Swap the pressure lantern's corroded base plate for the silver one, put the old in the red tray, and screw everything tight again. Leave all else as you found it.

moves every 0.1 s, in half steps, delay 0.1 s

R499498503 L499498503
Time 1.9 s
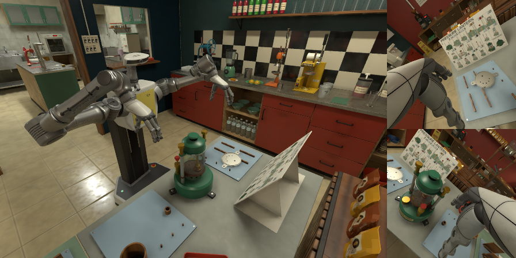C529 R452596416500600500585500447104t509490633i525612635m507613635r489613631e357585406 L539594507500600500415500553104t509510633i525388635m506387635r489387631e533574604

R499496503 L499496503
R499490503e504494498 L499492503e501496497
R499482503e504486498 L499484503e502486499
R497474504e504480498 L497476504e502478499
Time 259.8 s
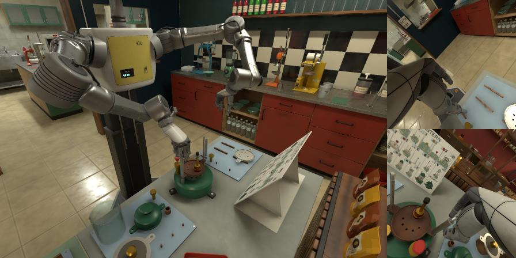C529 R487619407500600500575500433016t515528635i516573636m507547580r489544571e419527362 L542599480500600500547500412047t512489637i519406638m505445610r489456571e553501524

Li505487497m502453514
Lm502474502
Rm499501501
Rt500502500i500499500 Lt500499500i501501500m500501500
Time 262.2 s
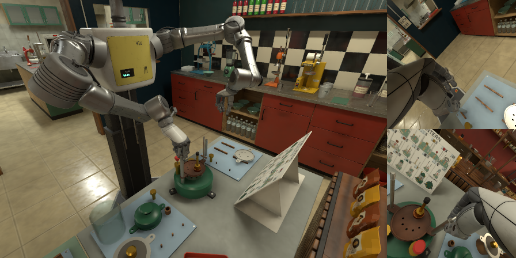C529 R487619407500600500575500433002t516538634i517563636m507548569r489545561e419527362 L542599480500600500547500412031t515474634i526427635m507427635r489456571e553501524

Rt501517494 Lt500499500
Rt501517494 Li500499500m500499500
Rt501517494
Rt501517494
Rt501517494
Rt501517494
Rt501517494
Rt501517494
Rt501517494
Rt501517494
R497484500t501517494i503482493
R497462500t501517494e500468497
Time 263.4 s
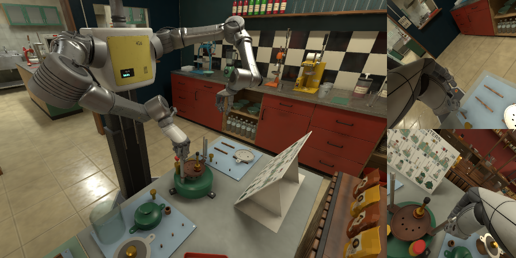C529 R487619407500600500575500433002t516538634i517563636m507549568r489546560e419527362 L542599480500600500547500412029t515473634i526427635m507427635r489456571e553501524

R497438502t501517494e499446496
R497422502t501517494e494438495
R498414501t501517494e489436496
R498414501t501517494e488434497
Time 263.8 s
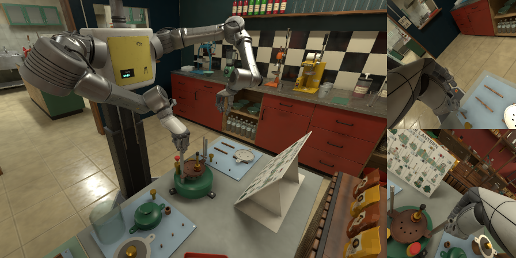C529 R487607407501600500575500433002t516538634i517563636m507549568r489546560e418517361 L542599480500600500547500412029t515473634i526427635m507427635r489456571e553501524

R496414501t501517494e490428503 L490500490500508500500
R497412502t501517494 L481500472500518500500
R498410501t501517494 L467504450499532498500
R496410498t501517494 L455506431499546498500
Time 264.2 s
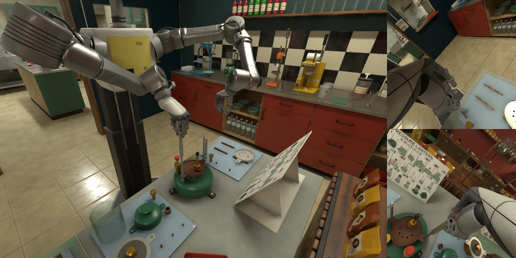C529 R487588407501600500575499433002t516538634i517563636m507549568r489546560e415502361 L541599477500600500541500409029t515473634i526427635m507427635r489456571e553502521

R489438496t500517494e478446504 L457502435500542500500
R478482494t500517494 L467502454502530499500
R475508494t500517494 L476502468499524498500
R476512496t500517494 L481502472500522500500
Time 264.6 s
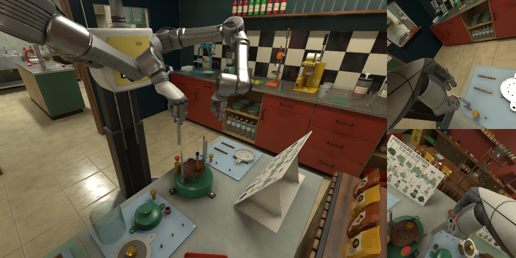C529 R485576406500600500575500433002t516538634i517563636m507549568r489546560e410492362 L533600464500600501513501401029t515473634i526427635m507427635r489456571e549503505

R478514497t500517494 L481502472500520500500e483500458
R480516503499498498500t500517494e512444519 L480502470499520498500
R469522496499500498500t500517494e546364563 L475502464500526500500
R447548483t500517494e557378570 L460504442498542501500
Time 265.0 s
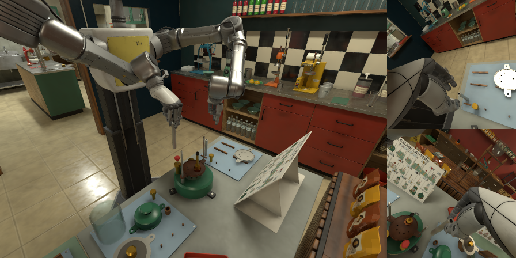C529 R480580405501600500575499434002t516538634i517563636m507549568r489546560e409489362 L529601457500600501496501400029t515473634i526427635m507427635r489456571e545503496

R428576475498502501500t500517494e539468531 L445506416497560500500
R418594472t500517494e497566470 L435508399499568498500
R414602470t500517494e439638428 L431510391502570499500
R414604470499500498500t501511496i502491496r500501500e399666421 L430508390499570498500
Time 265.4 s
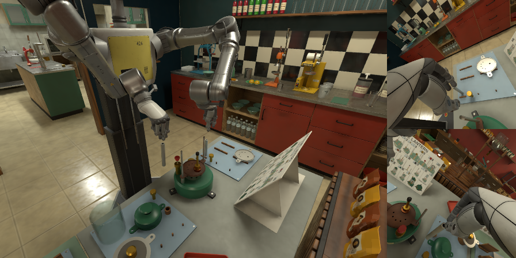C529 R467595401501600499575498433000t518544632i518555633m507549568r489546560e415481367 L518603441500600500457500410029t515473634i526427635m507427635r489456571e534504478

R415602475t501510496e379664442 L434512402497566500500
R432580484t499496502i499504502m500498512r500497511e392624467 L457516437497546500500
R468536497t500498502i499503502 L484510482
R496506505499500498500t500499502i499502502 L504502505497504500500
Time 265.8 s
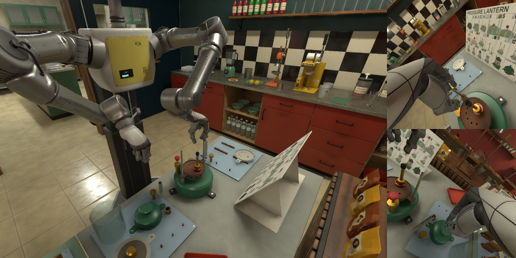C529 R449616395502600499575498433000t518544632i519556634m507548570r489546562e393513355 L505606419500600501422501438029t515473634i526427635m507427635r489456571e519505462

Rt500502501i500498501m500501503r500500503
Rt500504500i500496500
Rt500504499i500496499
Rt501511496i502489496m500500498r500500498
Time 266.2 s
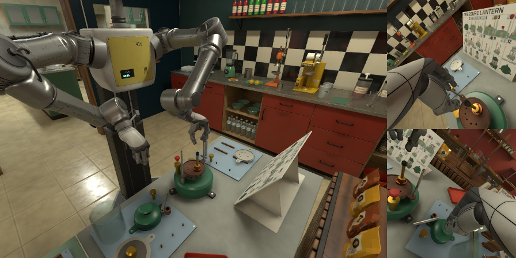C529 R449617395502600498575497433000t517543635i518557636m507547580r489543571e390515354 L506607420500600500420500439029t515473634i526427635m507427635r489456571e519506462

Rt501508497i502492497m500500496r500500497
Rt501505499i501496499r500500497
Rt500504499m500500497r500500497
R504500505498498501500t501503499i500497499m500500498 L500502503
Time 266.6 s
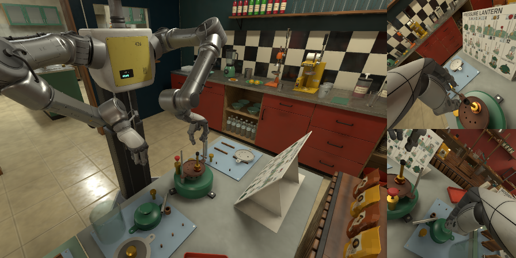C529 R448617395503600498574497433000t518544634i518556636m507547577r489543568e390515354 L505607419501600500420501439029t515473634i526427635m507427635r489456571e519506462

R506506505495494504500t500498499i500502499m500499500r499500500e509506498 L497512500500504500500
R512512506492488506500t498490500i498510500m500500503r500500503e517516502 L495520496500506500500
R520520510490480510500t498486500i498515500m500500505r500500505e525522503 L496524495498506501500
R527526515487476513500m500500502e538528506 L498524497498506501500
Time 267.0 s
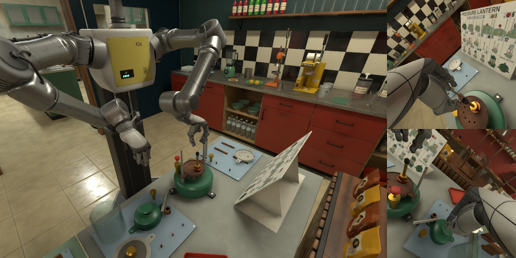C529 R450619395500600495578497437000t517542634i518559635m507547576r489543568e392517354 L505609419500600501419500441029t515473634i526427635m507427635r489456571e518508461

R531528517484474512500i499507500m500500502e539536508 L499520498500506500500
R531528517483472513500e536534508 L499516498500506500500
R529528515484472515500e536534510
R529528515485474514500e534534512 L498500501
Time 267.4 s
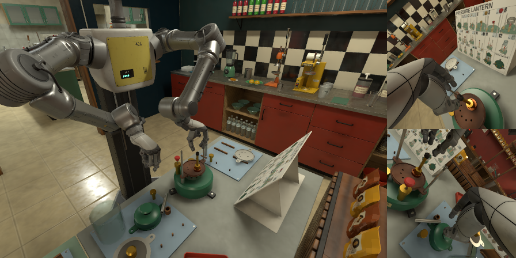C529 R456625397492598483589499454013t515530634i516571636m507547580r489543572e401524356 L505614417500600501416500445029t515473634i526427635m507427635r489456571e517511460

R531530517485474514500e534534512
R528530516485472514500e535534516
R528530516484472512500e532534516
R527538515484474512500e523548517
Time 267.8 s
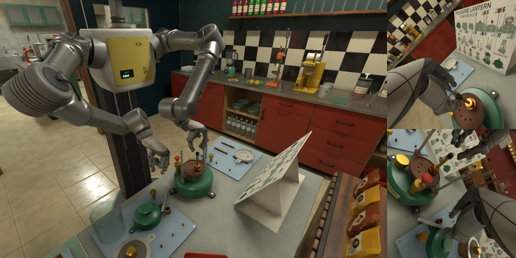C529 R463632400486594470596506473014t515530634i516572636m507547580r489543572e409532359 L504615417500600500416500445029t515473634i526427635m507427635r489456571e517511460

R523564513487480510500e519564521
R515584509492486506500e518566524
R506590505e514564525
R500580503
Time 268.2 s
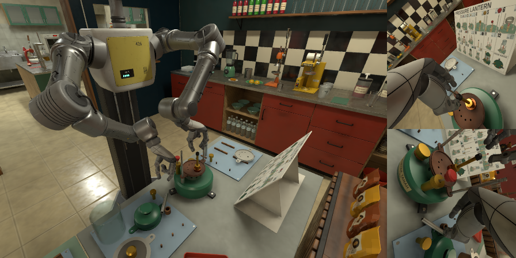C529 R468646401484590459598512488014t515530634i516572636m507547580r489543572e414544364 L504615417500600500416500445029t515473634i526427635m507427635r489456571e517511460

R498558504
R498536504
R500516503
hold
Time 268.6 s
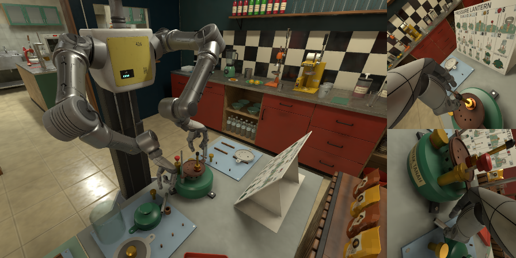C529 R468660402484590459599512488014t515530634i516572636m507547580r489543572e414555368 L504615417500600500416500445029t515473634i526427635m507427635r489456571e517511460

hold
R498498501
hold
hold
L499498506
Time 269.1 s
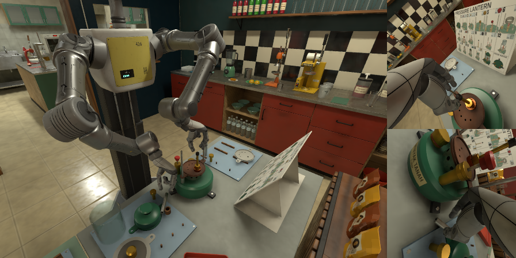C529 R468660401484590459599512488014t515530634i516572636m507547580r489543572e414555368 L505615417500600500416500445029t515473634i526427635m507427635r489456571e517511460

hold
L501498504
hold
hold
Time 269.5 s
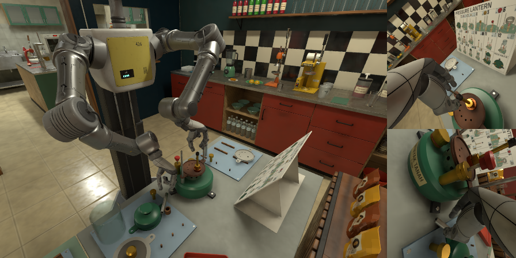C529 R468660401484590459599512488014t515530634i516572636m507547580r489543572e414555368 L505615417500600500416500445029t515473634i526427635m507427635r489456571e517511460

R500512503
R498524501e492524509
R497528502498498501500e482534509
R498526501e485530509
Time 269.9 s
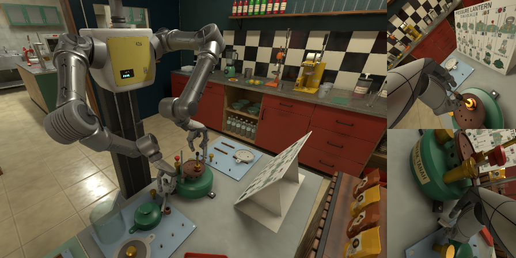C529 R467664401484590458599512488014t515530634i516572636m507547580r489543572e413558368 L505615417500600500416500445029t515473634i526427635m507427635r489456571e517511460

R500522503
R500516503
R500512503
R501512504
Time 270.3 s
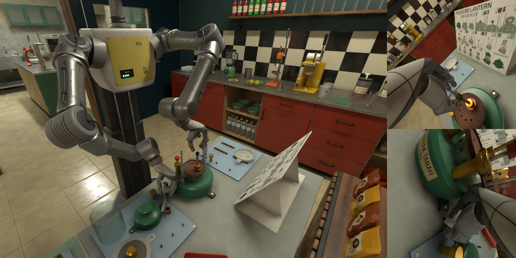C529 R467668401484589458599512489013t515530634i516571635m507547580r489543572e410563370 L504615417500600500416500445029t515473634i526427635m507427635r489456571e517511460

R501508504500500500500
hold
hold
Rt500504500i500497500
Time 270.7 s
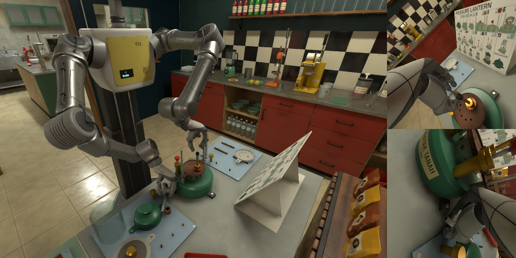C529 R467669401485590459599511489013t515530634i516571635m507547580r489543572e410564370 L504615417500600500416500445029t515473634i526427635m507427635r489456571e517511460

Rt501505500i501496500
Ri501496500
Rt501506500i500495500
Rt501507499i500496500
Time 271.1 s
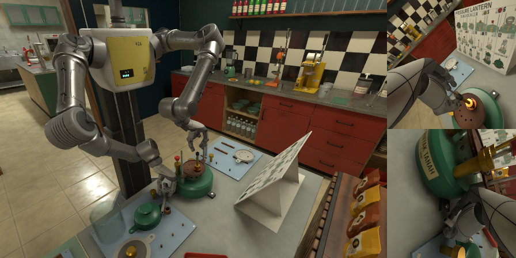C529 R467669401484590459599512489011t515529635i517566635m507547580r489543572e410563370 L505615417500600500416500445029t515473634i526427635m507427635r489456571e517511460

Rt501508499i500496500
Rt502509499i501495500
Ri501495500
Rt502510499i501495500
